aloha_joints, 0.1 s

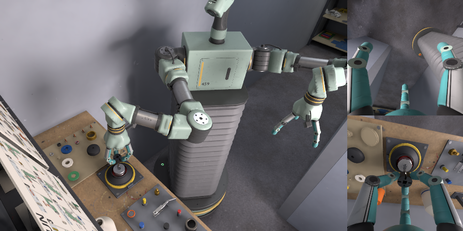R joints 82 -16 78 121 53 123 17, 376 -431 131, 6 -7 -100, 96 29 4, 28, tips 0 -22 146, 18 10 147, -20 11 146. L joints 109 51 -86 118 -115 126 -65, 404 241 261, 0 0 -100, 0 -100 0, 142, tips 0 82 147, 71 -41 147, -71 -41 147. Torso joints 386. Base. Camera 974 -329 929, -71 13 -69, 12 99 5
[1.903, 0.896, -1.498, 2.067, -2.000, 2.193, -1.131, 1.00, 0.000, 0.082, 0.147, 0.071, -0.041, 0.147, -0.071, -0.041, 0.147, 1.432, -0.273, 1.365, 2.120, 0.930, 2.154, 0.289, 0.19, 0.000, -0.022, 0.146, 0.018, 0.010, 0.147, -0.020, 0.011, 0.146, 0.386, 0.000, 0.000, 0.000]

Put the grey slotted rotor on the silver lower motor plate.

[1.903, 0.898, -1.498, 2.068, -2.000, 2.193, -1.131, 1.00, 0.000, 0.082, 0.147, 0.071, -0.041, 0.147, -0.071, -0.041, 0.147, 1.425, -0.275, 1.370, 2.121, 0.936, 2.156, 0.288, 0.09, 0.000, -0.011, 0.142, 0.005, 0.003, 0.140, -0.007, 0.003, 0.139, 0.386, 0.000, 0.000, 0.000]
